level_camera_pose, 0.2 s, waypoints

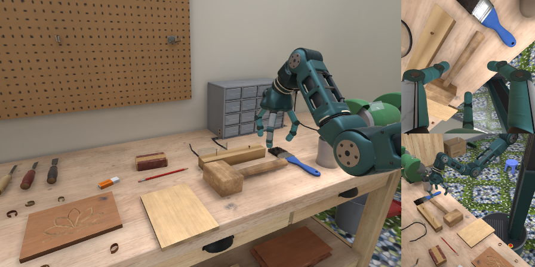R 227 277 669, 0 100 0, 55 0 -83, 84, tips 0 -50 153, 44 25 153, -44 25 153. Camera 409, 0 37 93, 100 1 0
R557569417500600500555500417084t500500500i500500500m500500500

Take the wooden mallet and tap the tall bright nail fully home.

R557574417500600500555500417084
